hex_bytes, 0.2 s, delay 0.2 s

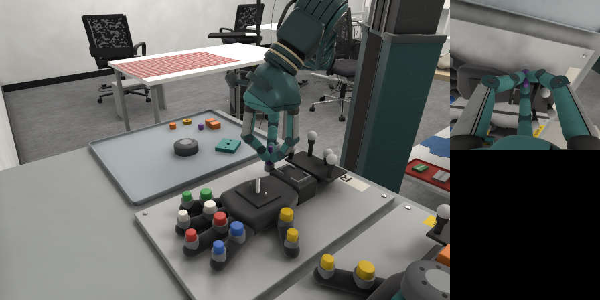R 75 265 482, 0 100 0, 95 0 30, 1, tips 0 -8 151, 9 5 151, -7 4 151. Base. Camera 332, -1 47 88, 100 3 0

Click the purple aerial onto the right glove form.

8007FF81C800800800EC48006C89129658D99D469C8D29D6800800800
